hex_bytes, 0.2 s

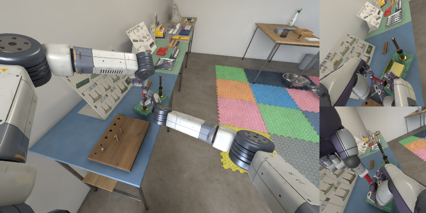R -92 477 555, -77 44 46, 51 0 86, 1, tips 18 34 106, 19 56 108, 7 45 63, -10 43 56, -22 42 51. L -89 409 551, -3 100 2, 39 3 -92, 2, tips 18 -34 107, 18 -57 108, 7 -45 63, -10 -43 56, -22 -42 51. Head 12 44. Camera 1349, 0 69 72, 100 0 0

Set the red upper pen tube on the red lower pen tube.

8007FF801800800800FFF80080080080080080080080080080080080080080080080D7F78037F8821CECFFF800800800800800800800800800800800800800800800800800
